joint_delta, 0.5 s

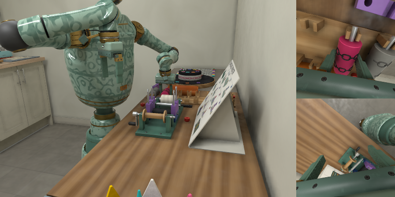R joints 99 76 -76 128 -125 126 -56, 362 -330 260, 0 0 -100, -90 43 0, 110. L joints 48 54 -73 136 103 -133 -129, 284 243 41, -6 20 -98, -97 -26 0, 48. Torso joints 320. Base. Camera 883 -932 424, -50 81 -30, 85 52 -3

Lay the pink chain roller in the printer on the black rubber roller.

L629508468551654451605492 B500500500
